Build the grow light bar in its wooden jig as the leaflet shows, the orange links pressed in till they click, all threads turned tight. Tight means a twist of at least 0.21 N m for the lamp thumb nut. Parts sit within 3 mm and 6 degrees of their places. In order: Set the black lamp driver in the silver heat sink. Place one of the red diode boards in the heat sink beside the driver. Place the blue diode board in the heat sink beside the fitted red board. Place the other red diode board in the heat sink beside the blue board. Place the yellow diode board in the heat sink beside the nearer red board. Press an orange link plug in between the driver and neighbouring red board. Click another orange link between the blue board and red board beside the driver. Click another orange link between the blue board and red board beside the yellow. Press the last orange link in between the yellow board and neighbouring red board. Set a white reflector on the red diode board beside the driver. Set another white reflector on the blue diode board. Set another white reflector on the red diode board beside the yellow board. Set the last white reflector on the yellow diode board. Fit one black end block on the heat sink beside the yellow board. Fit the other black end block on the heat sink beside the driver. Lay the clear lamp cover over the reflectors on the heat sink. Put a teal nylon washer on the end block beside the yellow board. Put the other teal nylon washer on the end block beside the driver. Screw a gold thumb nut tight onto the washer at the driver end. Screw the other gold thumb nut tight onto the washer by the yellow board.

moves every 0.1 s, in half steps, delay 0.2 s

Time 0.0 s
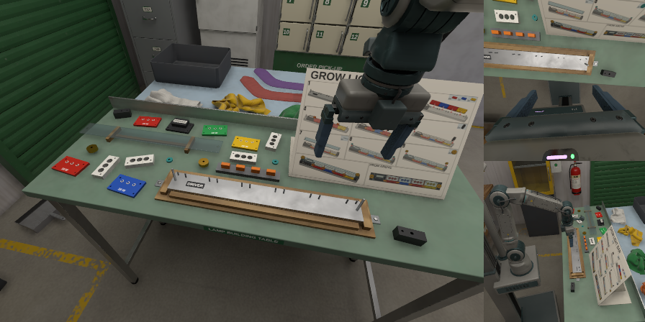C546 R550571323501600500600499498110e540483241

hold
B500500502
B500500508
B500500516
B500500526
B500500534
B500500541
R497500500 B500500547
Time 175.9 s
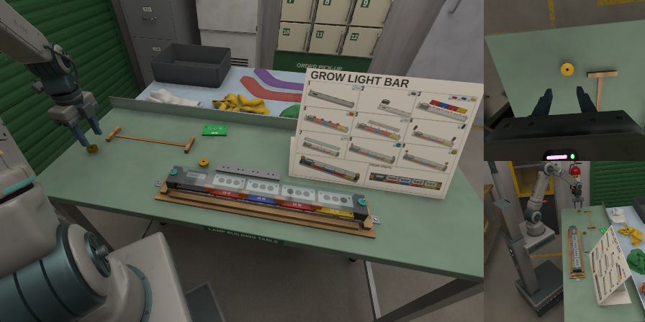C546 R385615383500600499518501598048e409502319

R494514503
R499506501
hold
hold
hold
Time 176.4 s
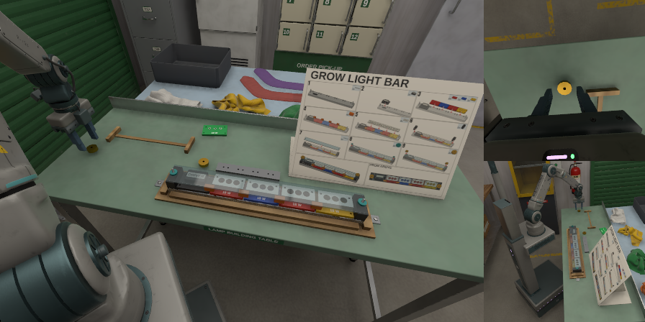C546 R379621386500600500518500598048e404507323

R501502499
R500506500
R500514500
R500522500503502500500
R500526500
R500524500500500500500
R501518501
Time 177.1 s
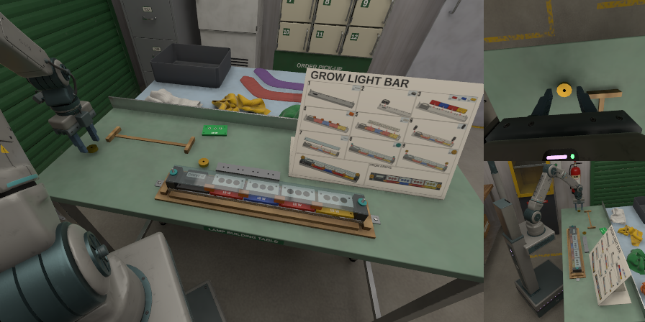C546 R379624386500600501519499598048e404508324

R501510501
hold
hold
R500500500500500500473
hold
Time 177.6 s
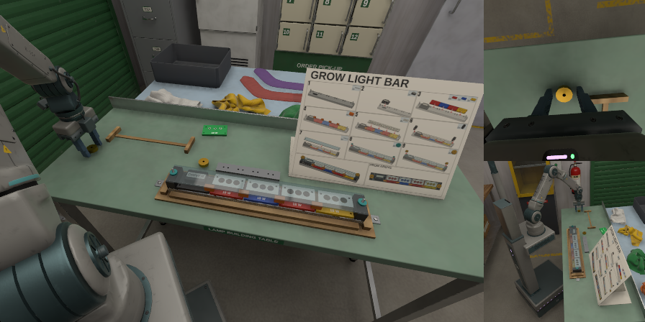C546 R379628386500600501519500598048e403510326

hold
hold
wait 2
R501490499
R503478497
R511454494500498500500
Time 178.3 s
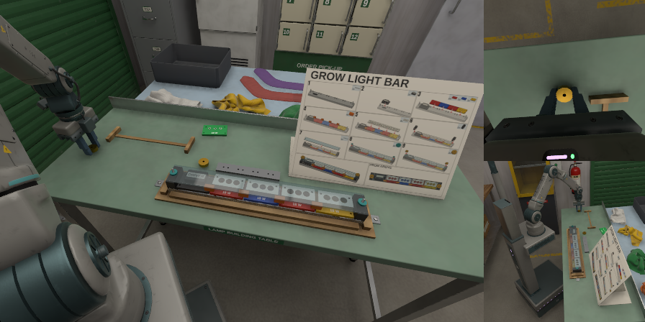C546 R379628386500600501519500598029e403510326

R525432489500492500500
R552418476500486500500
R575420462500480500500
R592440454500474500500
R602462449499472499500
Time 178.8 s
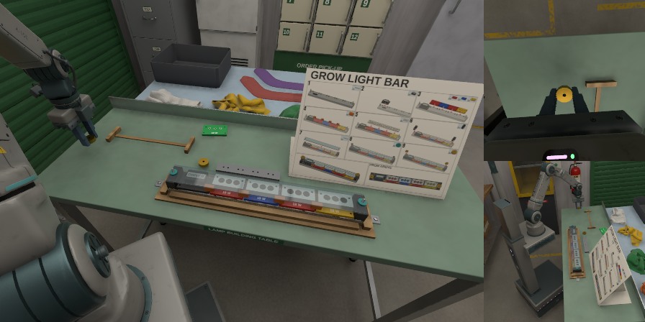C546 R385615383500600501513499599029e410501319

R609482448499470499500
R612492445499470499500
R610498444500470500500
R609500445500470500500
R610500447499470499500
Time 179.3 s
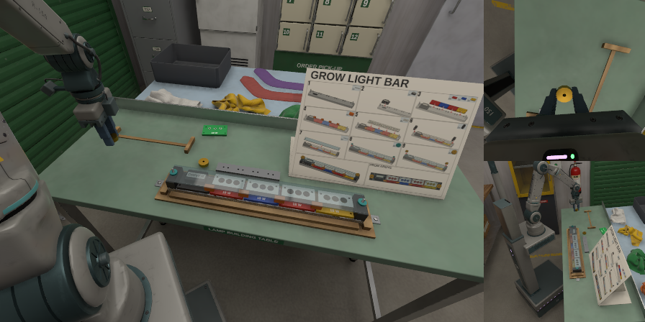C546 R413605370500600501487499599029e428490305

R610500447499470499500
R606500448500470500500
R596500452500472500500
R575504462500478497500
R554508475500486497500
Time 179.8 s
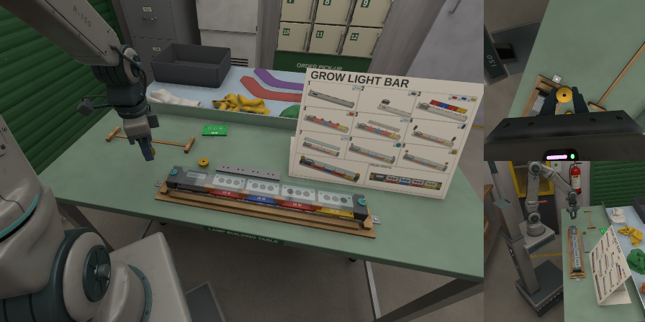C546 R443605356499600501460499592029e439485293

R531514486499492499500
R516514493500496500500
R506510497500498500500
R501504499
R500502500
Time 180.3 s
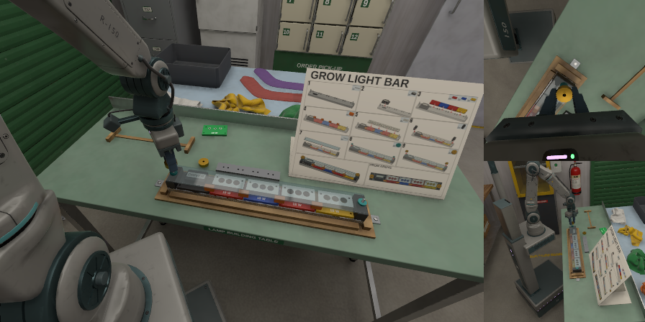C546 R456608350500600501449499586029e443485292

hold
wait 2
R499500501
hold
R499502501
R499504501
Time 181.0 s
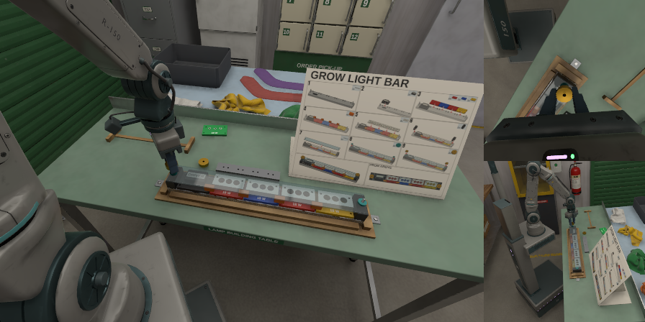C546 R456609350500600501449499586029e443485292

R499504501
R500504500
R500504500
R500506500
R500506500
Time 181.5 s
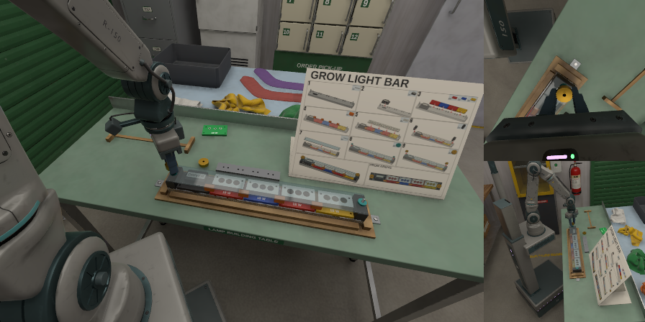C546 R456610350500600501449499586029e442485293

R500508500
R500498500
hold
hold
hold
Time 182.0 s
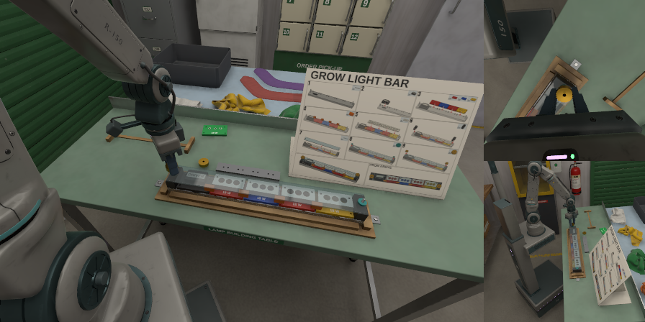C546 R456610350500600500449500586029e442485294

hold
hold
hold
R500496500
hold
R500500500
